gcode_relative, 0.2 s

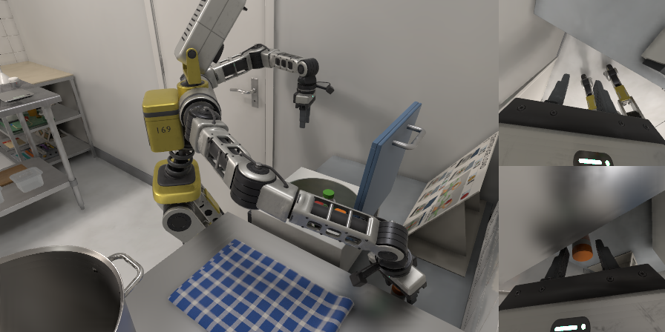R 447 -642 75, 39 11 -91, -27 96 0, 50. L 450 40 216, 0 0 -100, -59 -81 0, 46. Base. Camera 21 -1068 714, 16 85 -51, 98 -20 -3

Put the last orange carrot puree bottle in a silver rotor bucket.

T1 G91 G1 X-0.2 Y-0.1 Z-0.5 A0.0 B0.0 C0.0 S10.4
